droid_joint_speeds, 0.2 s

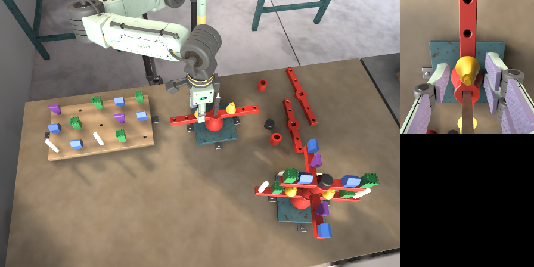R joints 46 104 -73 98 108 -104 -37, 712 47 105, 0 1 -100, -100 -6 0, 41. Torso joints 584. Camera 1126 -23 776, -45 8 -89, 13 99 2

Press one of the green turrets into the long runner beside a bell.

[0.04, 0.29, 0.24, -0.25, 0.28, -0.25, -0.12, 0.66, -0.001]
